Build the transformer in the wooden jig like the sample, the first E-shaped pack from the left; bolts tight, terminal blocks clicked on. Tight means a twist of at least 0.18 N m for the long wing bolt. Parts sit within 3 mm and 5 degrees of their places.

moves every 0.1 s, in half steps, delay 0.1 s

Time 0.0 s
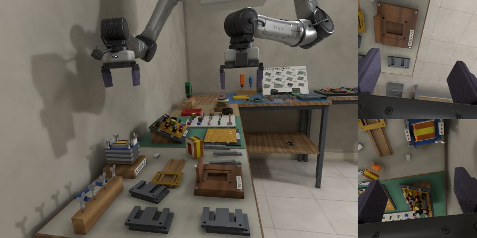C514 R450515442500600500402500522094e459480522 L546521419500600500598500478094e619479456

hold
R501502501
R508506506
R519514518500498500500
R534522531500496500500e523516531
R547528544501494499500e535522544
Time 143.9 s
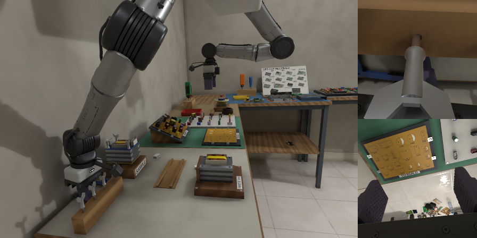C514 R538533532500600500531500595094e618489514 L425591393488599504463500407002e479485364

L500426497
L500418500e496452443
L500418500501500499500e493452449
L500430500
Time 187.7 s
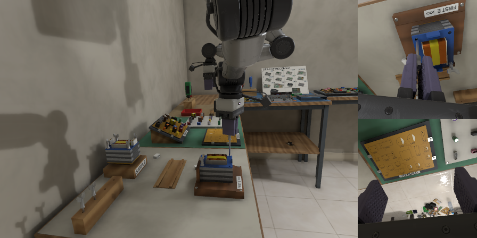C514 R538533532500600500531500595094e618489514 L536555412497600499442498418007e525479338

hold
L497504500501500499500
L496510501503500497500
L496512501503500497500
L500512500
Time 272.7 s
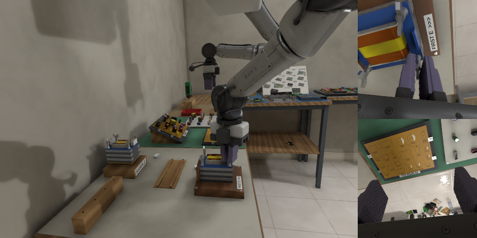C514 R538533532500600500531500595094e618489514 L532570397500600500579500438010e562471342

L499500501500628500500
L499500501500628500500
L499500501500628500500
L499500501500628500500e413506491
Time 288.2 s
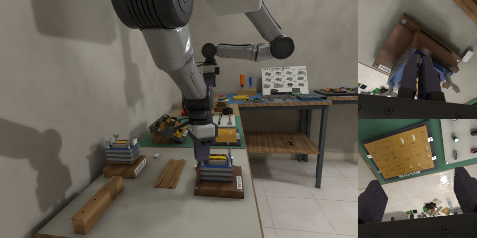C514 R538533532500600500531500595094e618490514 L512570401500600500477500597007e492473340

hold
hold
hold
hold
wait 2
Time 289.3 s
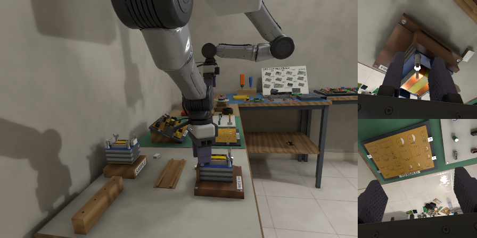C514 R538533532500600500531500595094e618490514 L512570401500600500478500598036e492473340

L485464522500476500500
L475482537500456500500
L464498555500438500500
L458504564500428500500
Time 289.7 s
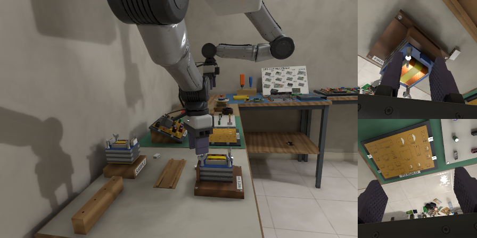C514 R538533532500600500531500595094e618490514 L509564405500600500463500593044e491472340

L456508568500422500500
L455510566500422500500
L455512566500422500500
L455512566500422500500
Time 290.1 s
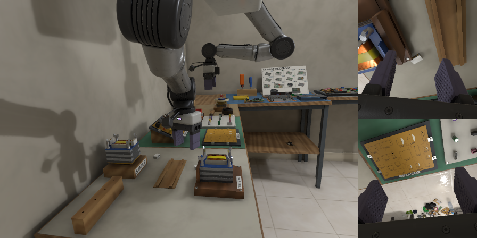C514 R538533532500600500531500595094e618490514 L502565417500600500425500566056e492480347

L455512566500422500500
L455512566500422500500
L455512566500422500500
L456512568500422500500
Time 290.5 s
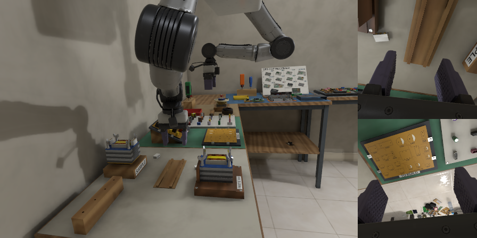C514 R538533532500600500531500595094e618490514 L491568432501600500400501509056e496490357

L456510568500422503500
L455510566500422503500e517538569
L455512566500422500500
L452512566500424500500
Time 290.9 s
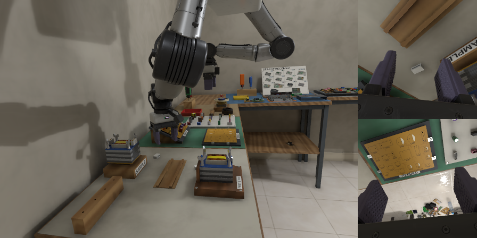C514 R538533532500600500531500595094e618490514 L482570446500600500411500455056e500498370

L455520566500424500500
L460530562500428500500
L470538547501446501500
L481538529500466503500
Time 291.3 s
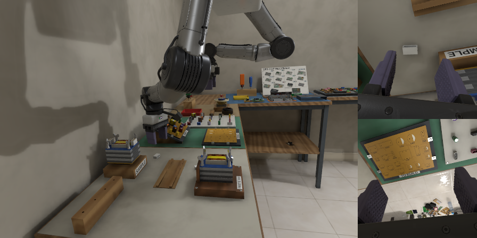C514 R538533532500600500531500595094e618490514 L473574459501600500447501415056e503505387

L493524510
L497508503500496500500
hold
L500500500
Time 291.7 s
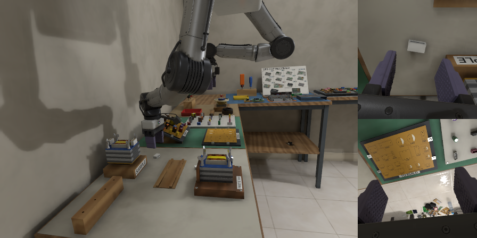C514 R538533532500600500531500595094e618490514 L470580463500600500461500408056e505506394

L501502501500500500481
L501518501
L500536503
L500542503
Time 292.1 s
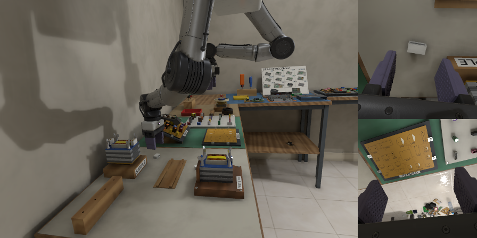C514 R538533532500600500531500595094e618490514 L470582463500600500461500408056e505506395

L501534501
L500528500
L500528500
L499526501
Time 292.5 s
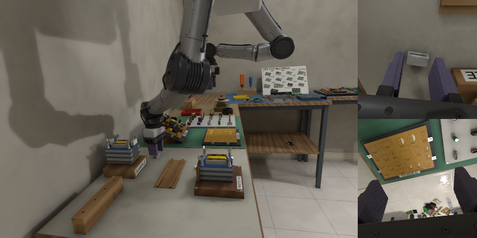C514 R538533532500600500531500595094e618490514 L470588463500600500461500408037e505507398

L500524500
L500516497
hold
L500500500
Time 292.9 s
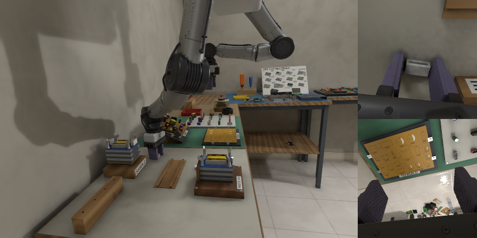C514 R538533532500600500531500595094e618490514 L470593463500600500461500408037e504507401

L500498500499500501463
hold
L501500501500500500500
hold
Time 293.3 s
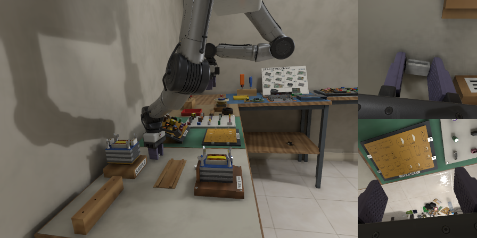C514 R538533532500600500531500595094e618490514 L470593463500600499461499408030e504507401

hold
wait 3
L510490502500498500500
L524480502500494500500
L555482503500486500500
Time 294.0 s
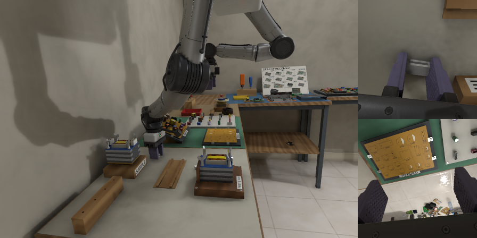C514 R538533532500600500531500595094e618490514 L471592464500600500461500408029e505507401

L582492506500478500500e554506485
L589502507500476500500
L575506507500480500500
L545512504500488500500
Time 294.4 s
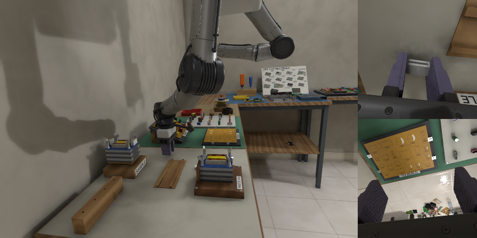C514 R538533532500600500531500595094e618489514 L485590465500600500474500404029e515508398

L520518501
L503514500
hold
L500500500
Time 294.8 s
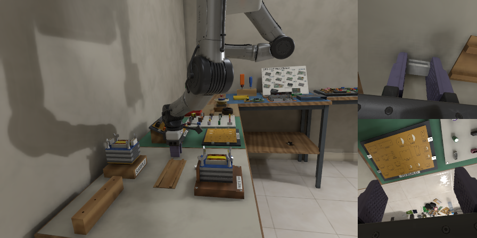C514 R538533532500600500531500595094e618489514 L491593465500600500479500402029e519509399

hold
hold
hold
L500500500500500500511
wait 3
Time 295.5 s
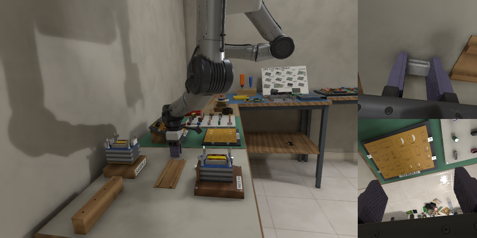C514 R538533532500600500531500595094e618489514 L491593465500600500479500402029e519509399

hold
hold
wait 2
L499484501499500496504
L499468501496500487500
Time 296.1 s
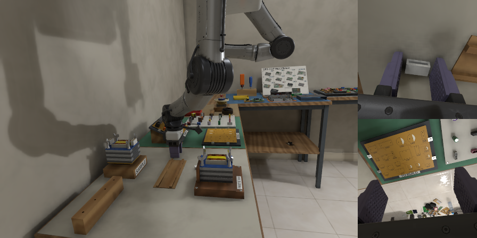C514 R538533532500600500531500595094e618489514 L491593465500600500479500402040e519509399

L496468501494500470500
L493480501490500457500
L490486501489498447500
L491486503488498443500
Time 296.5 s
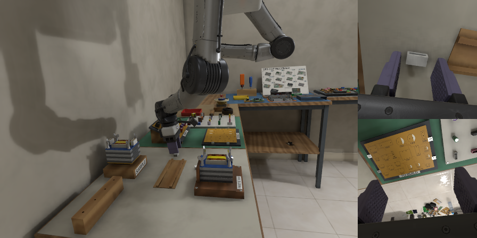C514 R538533532500600500531500595094e618489514 L490588465518598496479500402044e515508401

L493488501488500443500
L493488504488500446500
L493488504489500450500
L493490501491500461500
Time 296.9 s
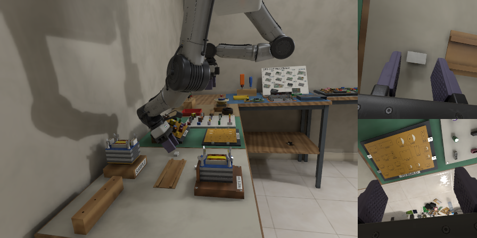C514 R538533532500600500531500595094e618489514 L489585466555583488479500402044e504507413

L494494500495500477500
hold
hold
hold
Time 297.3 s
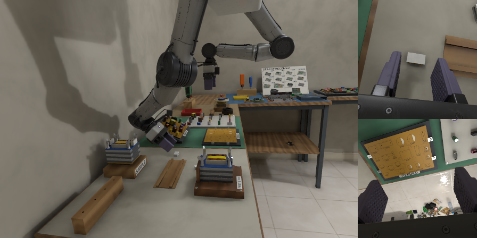C514 R538533532500600500531500595094e618489514 L487584466570570486479500402044e498504421

L516508496500502500494
L531516493
L537522493
L526520495
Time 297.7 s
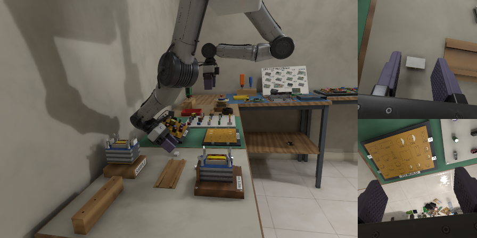C514 R538533532500600500531500595094e618489514 L489585466569570485479500402044e499505420

L511520498
L503518497
L500512500
hold
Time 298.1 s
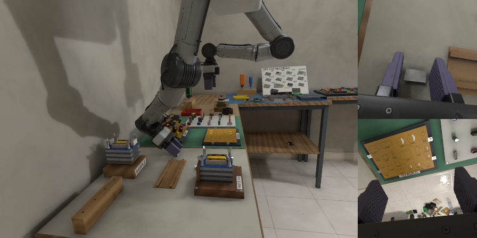C514 R538533532500600500531500595094e618489514 L494589465569570485479500402038e500505422

hold
L500500500499500501462
hold
L500500500500500500500
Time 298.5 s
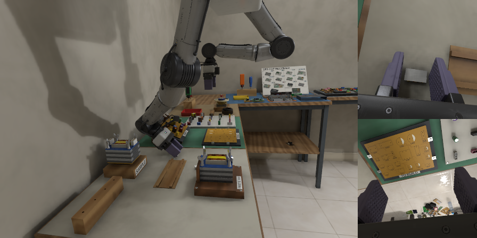C514 R538533532500600500531500595094e618489514 L494590465569571484479500402038e500505423

hold
hold
hold
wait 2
L501482499
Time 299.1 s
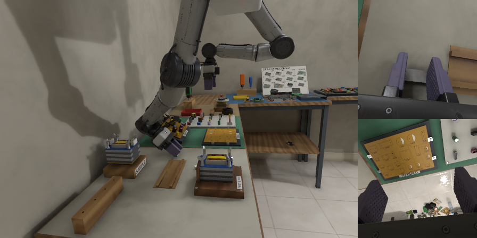C514 R538533532500600500531500595094e618489514 L494590465569571485479500402029e500505423

L503464494501500504500
L515456478502500514500
L525456463505500523500
L539456448507500534500e567510375
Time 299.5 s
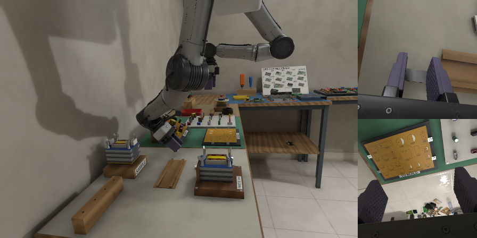C514 R538533532500600500531500595094e618489514 L495583462564575486479500402029e505507414

L546460438510500543500
L552460430511500547500
L556458426511500550500
L555456427512500551500
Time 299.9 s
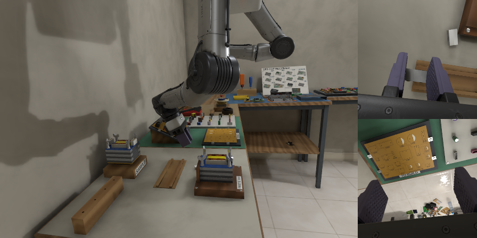C514 R538533532500600500531500595094e618489514 L505575450538592491479500402029e520507388

L555454427514500553500
L554454426512500554500
L555454424512500554500
L555460424512500554500
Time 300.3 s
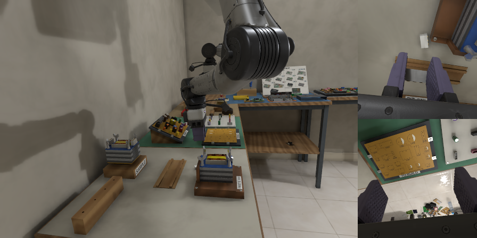C514 R538533532500600500531500595094e618489514 L514566437506600498479500402029e536497363

L555468424512500554500
L554478423512498557500e573416429
L554486423512500557500e570420446
L554492426511500556500e564428463
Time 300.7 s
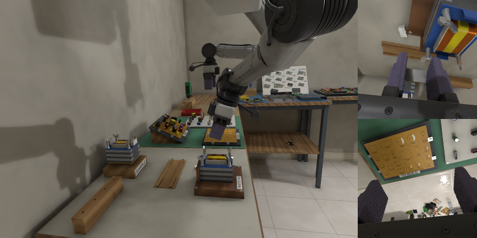C514 R538533532500600500531500595094e618490514 L527559419463593508480500402029e552480345

L551496431509500551500
L543518444510500543500
L533544456509502533500
L518558475505500520500
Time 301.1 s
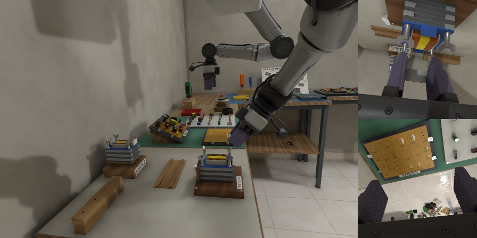C514 R538533532500600500531500595094e618489514 L537561406435575514479500402029e563469340

L505556490501500510500
L500538497
hold
hold
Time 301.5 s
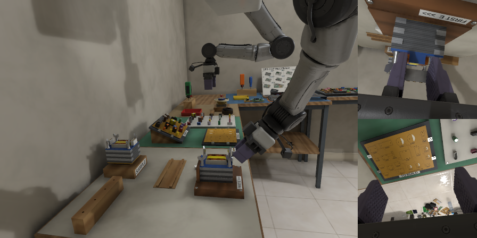C514 R538533532500600500531500595094e618489514 L539570404430570515479500402029e564474346

hold
L497502503507500507500
L496504501512500516500
L496506501515502522500
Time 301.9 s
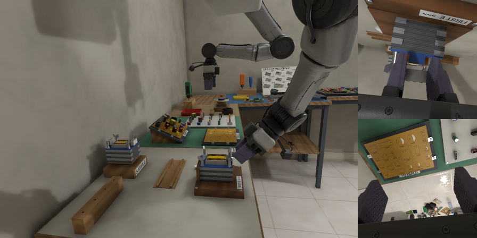C514 R538533532500600500531500595094e618489514 L538571404428568517479502402029e563475346

L496506501515502522500
L493506501515502519500
L496506501512502516500
L497506500507500510500
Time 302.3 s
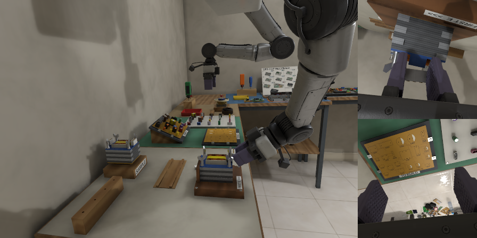C514 R538533532500600500531500595094e618489514 L537572404420554524477509403029e562479349

L500506500
L497504500
hold
L494500500
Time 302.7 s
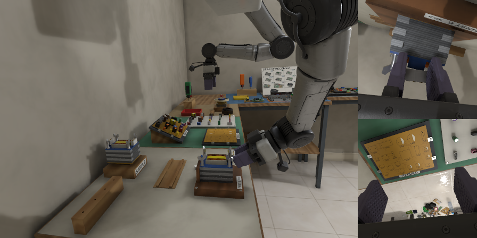C514 R538533532500600500531500595094e618489514 L537573404418551525477510403029e561480350

L496500501
L496500501499500496500
L496502501498500489500
L499502501496500484500
